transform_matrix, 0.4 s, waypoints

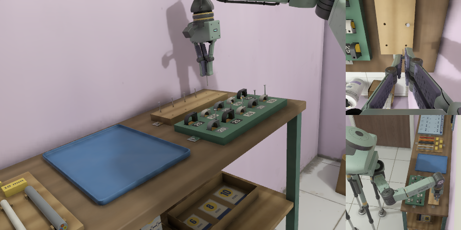R 723 -146 95, 0 0 -100, 100 1 0, 5. Base. Camera 150 525 268, 71 -62 -33, -68 -72 -13
matrix: -0.006 1.000 0.003 0.723 1.000 0.006 0.000 -0.146 0.000 0.003 -1.000 0.095; gripper: 0.005
base: 0.000 0.000 0.000

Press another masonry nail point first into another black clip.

matrix: -0.004 1.000 -0.008 0.637 1.000 0.005 0.002 -0.164 0.003 -0.008 -1.000 0.101; gripper: 0.000
